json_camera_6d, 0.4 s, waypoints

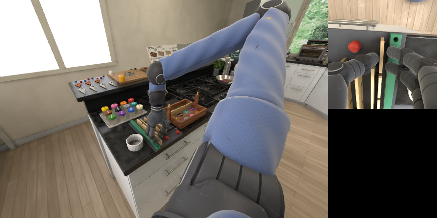R -34 154 701, -1 85 52, -77 32 -55, 12, tips 0 -18 177, 15 17 178, -15 16 178. Base. Head -59 31. Camera 544, 0 -85 -52
{"arm": {"position": [-0.034, 0.154, 0.701], "rotation": [0.641, 0.406, -0.652, -0.768, 0.325, -0.552], "gripper": 0.012, "thumb": [0.000, -0.018, 0.177], "index": [0.015, 0.017, 0.178], "middle": [-0.015, 0.016, 0.178]}, "base": [0.000, 0.000, 0.000], "head": [-1.027, 0.544]}

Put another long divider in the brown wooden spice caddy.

{"arm": {"position": [-0.033, 0.153, 0.703], "rotation": [0.641, 0.406, -0.652, -0.768, 0.325, -0.552], "gripper": 0.000, "thumb": [0.000, -0.010, 0.177], "index": [0.015, 0.011, 0.178], "middle": [-0.015, 0.010, 0.178]}, "base": [0.000, 0.001, 0.000], "head": [-1.027, 0.544]}
